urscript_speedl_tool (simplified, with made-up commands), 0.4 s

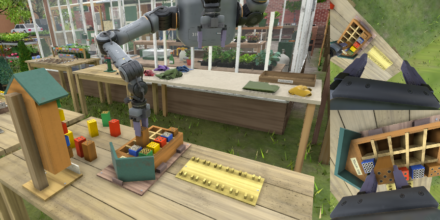R -130 486 944, 0 100 0, 53 0 85, 43. L 206 131 1077, 0 100 0, 100 0 5, 94. Base. Camera 657, -2 38 93, 100 5 0

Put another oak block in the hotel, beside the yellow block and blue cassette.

right: speedl(in_tool([-0.002, 0.001, 0.047, 0.00, -0.02, 0.00]), a=5)
right: rq_move(164)
left: speedl(in_tool([0.000, 0.000, 0.000, 0.00, 0.00, 0.00]), a=5)
left: rq_move(0)
set_base([0.000, 0.000, 0.000])
